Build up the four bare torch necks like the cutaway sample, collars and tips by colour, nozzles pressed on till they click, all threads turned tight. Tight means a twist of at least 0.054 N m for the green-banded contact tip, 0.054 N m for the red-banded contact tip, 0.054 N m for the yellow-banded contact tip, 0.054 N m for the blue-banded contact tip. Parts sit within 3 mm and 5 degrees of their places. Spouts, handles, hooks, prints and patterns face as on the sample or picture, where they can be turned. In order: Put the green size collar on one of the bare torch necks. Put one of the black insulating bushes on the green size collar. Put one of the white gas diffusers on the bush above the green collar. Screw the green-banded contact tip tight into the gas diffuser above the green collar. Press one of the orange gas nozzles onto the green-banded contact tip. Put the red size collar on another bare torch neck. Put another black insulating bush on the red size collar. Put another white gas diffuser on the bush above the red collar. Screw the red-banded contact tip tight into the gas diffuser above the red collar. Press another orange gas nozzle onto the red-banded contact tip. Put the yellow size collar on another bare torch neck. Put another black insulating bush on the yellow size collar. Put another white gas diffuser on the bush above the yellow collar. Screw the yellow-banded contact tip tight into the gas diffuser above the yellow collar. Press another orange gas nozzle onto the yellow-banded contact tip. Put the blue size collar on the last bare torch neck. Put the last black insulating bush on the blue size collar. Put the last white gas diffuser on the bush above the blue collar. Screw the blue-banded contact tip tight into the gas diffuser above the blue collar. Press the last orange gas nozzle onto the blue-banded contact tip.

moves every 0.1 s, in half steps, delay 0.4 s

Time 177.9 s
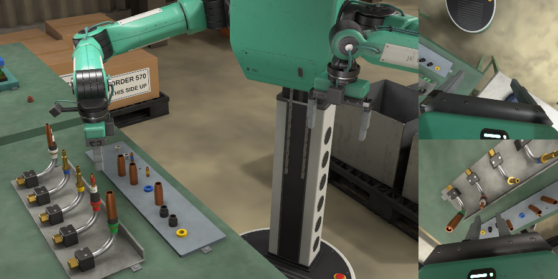C528 R427678538499600499480501598034e410629630 L568646519500600501585501447110e660608512

R547534538500414500500
R547536538500414500500
R545538539500414500500
R543536539502414500500
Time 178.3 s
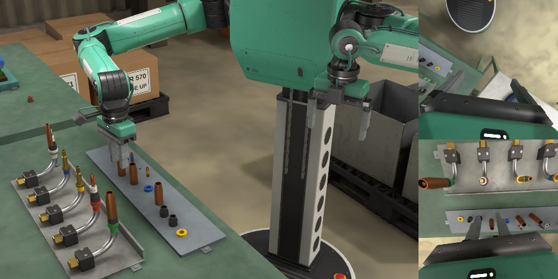C528 R438683547499600499429500570034e409631636 L568646519500600501585501447110e660608512

R543538537502416500500
R541540535500426500500
R538542532500438500500
R528538523500462500500
